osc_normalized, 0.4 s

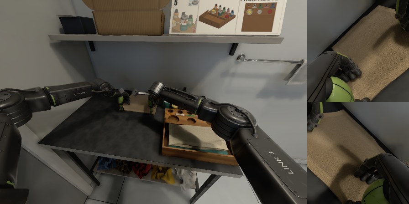R 620 103 23, 0 6 -100, 98 21 2, 47, tips 15 16 125, 21 78 126, 4 78 125, -12 78 122, -27 80 109. L 626 277 22, 0 -8 -100, -97 23 -2, 46, tips 15 -16 124, 21 -77 125, 4 -77 125, -12 -78 122, -27 -80 109. Base. Head 8 35. Camera 110 15 444, 81 11 -58, 14 -99 0

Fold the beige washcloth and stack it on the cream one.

[0.003, 0.006, -0.042, 0.000, 0.000, 0.000, 0.02, 0.000, 0.000, 0.000, 0.000, 0.000, 0.000, 0.000, 0.000, 0.000, 0.000, 0.000, 0.000, 0.000, 0.000, 0.000, 0.000, -0.001, -0.040, 0.000, 0.000, 0.000, 0.05, 0.000, 0.000, 0.000, 0.000, 0.000, 0.000, 0.000, 0.000, 0.000, 0.000, 0.000, 0.000, 0.000, 0.000, 0.000, 0.000, 0.000, 0.000, 0.000, 0.000]
